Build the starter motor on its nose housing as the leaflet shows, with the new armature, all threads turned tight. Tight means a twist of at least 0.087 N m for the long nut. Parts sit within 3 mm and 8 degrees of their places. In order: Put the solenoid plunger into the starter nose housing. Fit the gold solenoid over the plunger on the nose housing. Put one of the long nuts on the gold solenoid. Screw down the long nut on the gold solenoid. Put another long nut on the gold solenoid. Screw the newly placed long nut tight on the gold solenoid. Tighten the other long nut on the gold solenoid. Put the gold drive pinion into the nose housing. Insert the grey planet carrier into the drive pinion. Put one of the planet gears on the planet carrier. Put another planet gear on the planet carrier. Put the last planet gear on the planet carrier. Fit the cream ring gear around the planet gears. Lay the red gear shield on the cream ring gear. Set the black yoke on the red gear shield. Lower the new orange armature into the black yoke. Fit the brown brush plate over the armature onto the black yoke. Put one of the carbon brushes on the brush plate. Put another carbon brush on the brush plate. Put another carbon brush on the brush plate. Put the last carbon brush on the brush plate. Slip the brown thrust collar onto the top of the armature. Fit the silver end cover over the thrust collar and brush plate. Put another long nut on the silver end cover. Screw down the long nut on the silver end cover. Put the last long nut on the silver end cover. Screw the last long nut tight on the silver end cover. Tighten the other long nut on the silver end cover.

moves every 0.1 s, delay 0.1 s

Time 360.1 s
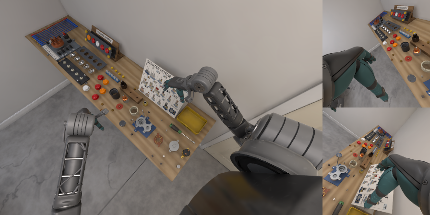C565 R515639339499600501425499566096t515488623i521606624m504606625r487607622e596640281 L415649306500600499575499434096t515512623i521394624m504394625r487393622e427623202

hold
R500497500 L500497500
R500491500e500491500 L500490500e500491500
R500482500e500482500 L500481500e500482500
R500475500e500477501 L500475500e500476500
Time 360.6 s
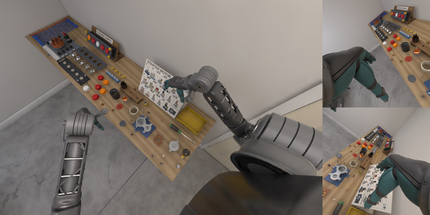C565 R512637336499600501424499565096t515488623i521606624m504606625r487607622e593639278 L413647301500600500576499435096t515512623i521394624m504394625r487393622e425622197

R500475500e499478503 L500475500e499477501
R500477500e499479502 L500477500e500478501
R500479500e500479500 L500480500e500479500
R500484500e501479496 L500485500e501480499
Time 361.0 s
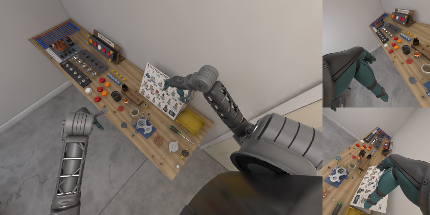C564 R513631336499600501425499566096t515488623i521606624m504606625r487607622e594634278 L414641302501600500575499434096t515512623i521394624m504394625r487393622e425616198

Re502486495 Le501488499
hold
hold
hold
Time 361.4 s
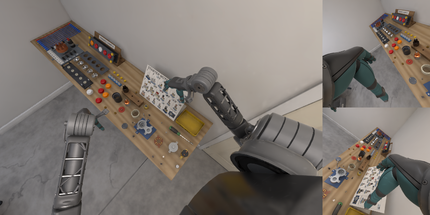C565 R517641336499600500425499566096t515488623i521606624m504606625r487607622e598642277 L418651302501600499575499434096t515512623i521394624m504394625r487393622e430625198

hold
R500499500 L500499500 B500500499
B503500493
B507500480
B513500465
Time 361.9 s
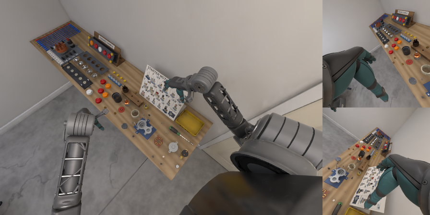C565 R518640336499600501426499567096t515488623i521606624m504606625r487607622e599641277 L418650304501600499575499434096t515512623i521394624m504394625r487393622e429625201

B518501452
B523501441
B526502432
B528504426
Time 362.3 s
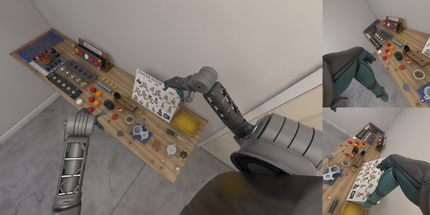C564 R520642341499600501429499570096t515488623i521606624m504606625r487607622e599643277 L419652313500600499572499430096t515512623i521394624m504394625r487393622e424626212

B529506424
B528507424
B526508428
B523508434
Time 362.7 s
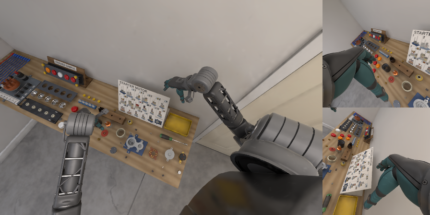C565 R522639339499600501428499569096t515488623i521606624m504606625r487607622e601640276 L421649311500600499572499431096t515512623i521394624m504394625r487393622e427623209

B520508443
B515508454
B510506468
B505503483
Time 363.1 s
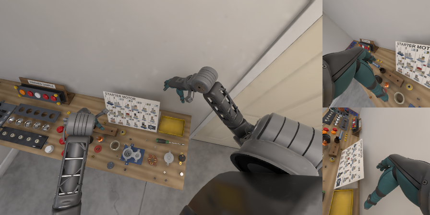C564 R518640335499600501426499567096t515488623i521606624m504606625r487607622e599641275 L418649304500600499574499433096t515512623i521394624m504394625r487393622e428624200

hold
hold
hold
hold
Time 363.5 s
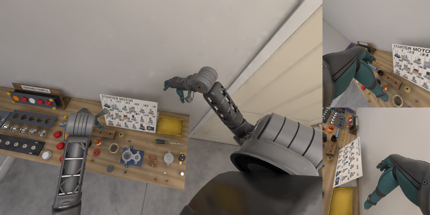C564 R517640335499600501424499565096t515488623i521606624m504606625r487607622e598641277 L417649301501600499576499435096t515512623i521394624m504394625r487393622e430624197

hold
Lm500501500
Li498500500m500515500r500508501
Li496500500m500547485r500538496
Li495500500m501554465r502562471
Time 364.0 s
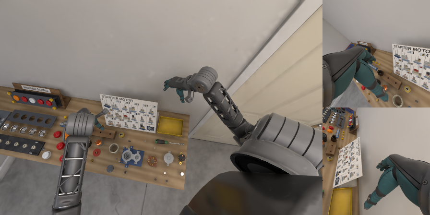C564 R517640335499600501424499565096t515488623i521606624m504606625r487607622e598641277 L417649301501600500576499435096t515512623i520394624m504405625r487400622e430624197

Lm502539454r503551451
Li498500500m502516466r503524452
Lr501504474
hold
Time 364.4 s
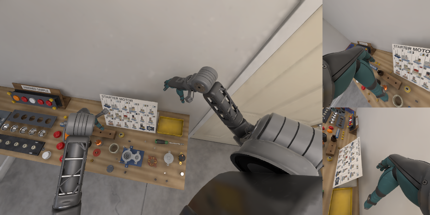C564 R517640335499600501424499565096t515488623i521606624m504606625r487607622e598641277 L417649301501600499576499435071t515512623i516395624m506456577r490460571e430624197

hold
L510508495500501500500t500489501i500511501
L522516489500502500500
L533525482500503500500t500486501i500514501
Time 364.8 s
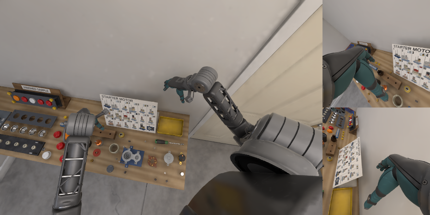C564 R517639335499600501424499565096t515488623i521606624m504606625r487607622e598641277 L420651300500600500575499434061t515506624i515402625m506457575r490460567e431626194

L537528480500503500500t500488500i500513500
L541530479500503500500t500487500i500513500
L541530479500503500500t500488500i500512500
L541531478500504500500t500489500i500506500e511513479
